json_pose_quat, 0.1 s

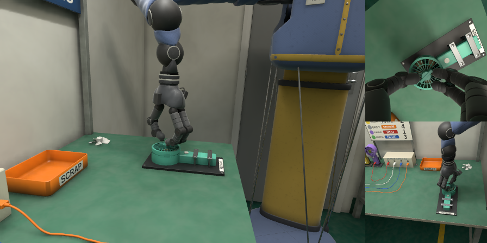R 674 -398 67, 0 -1 -100, 26 96 -1, 25, tips 0 -25 158, 15 23 160, -15 23 160. Base. Camera 1256 -57 304, -87 -43 -25, -46 89 5
{"arm": {"position": [0.674, -0.398, 0.067], "rotation": [0.001, 0.132, 0.991, -0.003], "gripper": 0.025, "thumb": [0.000, -0.025, 0.158], "index": [0.015, 0.023, 0.160], "middle": [-0.015, 0.023, 0.160]}, "base": [0.000, 0.000, 0.000]}

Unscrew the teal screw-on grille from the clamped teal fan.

{"arm": {"position": [0.675, -0.398, 0.066], "rotation": [0.004, 0.327, 0.945, -0.003]}}
